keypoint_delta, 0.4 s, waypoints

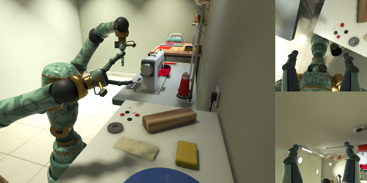R -32 127 447, 92 -27 27, 17 93 33, 83, tips 0 -50 96, 0 49 97. L -74 191 812, 0 100 0, 7 0 -100, 83, tips 0 50 96, 0 -49 97. Camera 1365, 0 40 92, 100 0 0

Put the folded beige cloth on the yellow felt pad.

R516551533491582623464591509 L500500500500500500500500500
